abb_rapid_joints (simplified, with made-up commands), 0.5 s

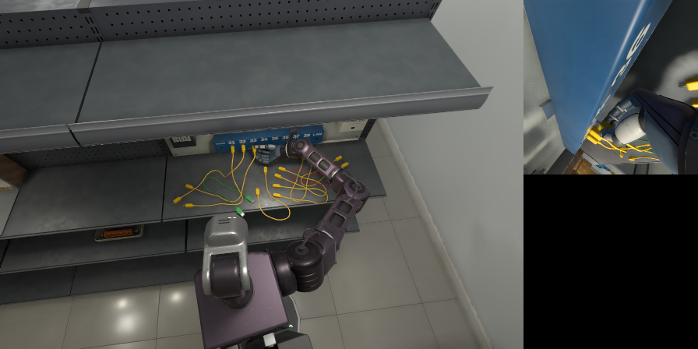R joints 57 56 -68 79 131 -44 104, 586 -182 1132, 42 89 15, 12 11 -99, 8, tips 12 28 105, 15 49 106, 3 48 106, -10 44 102, -23 43 91. Torso joints 837. Base. Camera -24 -37 2001, 48 -13 -87, -28 -96 -1
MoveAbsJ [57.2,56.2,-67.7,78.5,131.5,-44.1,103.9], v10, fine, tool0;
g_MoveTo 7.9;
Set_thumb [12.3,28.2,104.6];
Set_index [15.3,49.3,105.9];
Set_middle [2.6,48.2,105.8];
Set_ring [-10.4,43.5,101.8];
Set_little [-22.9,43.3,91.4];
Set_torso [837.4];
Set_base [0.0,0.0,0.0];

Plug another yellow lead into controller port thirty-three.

MoveAbsJ [58.2,54.6,-67.6,75.9,131.3,-45.3,103.8], v30, fine, tool0;
g_MoveTo 0.0;
Set_thumb [17.6,65.7,83.5];
Set_index [15.9,26.0,95.0];
Set_middle [3.9,35.1,99.9];
Set_ring [-9.6,40.0,100.2];
Set_little [-22.9,42.3,91.4];
Set_base [0.1,0.0,0.0];
